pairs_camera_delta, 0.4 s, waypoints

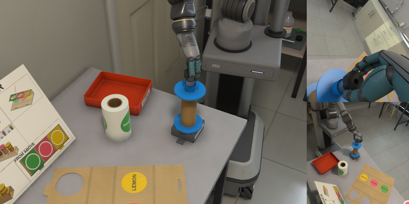R 104 -80 990, 3 75 66, 13 65 -74, 33, tips 12 17 104, 21 62 105, 5 62 105. Base. Camera 831, -3 -75 -66

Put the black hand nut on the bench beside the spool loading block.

position x=-29 y=-19 z=-26 grip=-15 thumb thumb_x=+0 thumb_y=+14 thumb_z=-3 index index_x=-1 index_y=-7 index_z=-1 middle middle_x=+0 middle_y=-9 middle_z=-3 | base forward=+0 left=+0 turn_left=+0.0
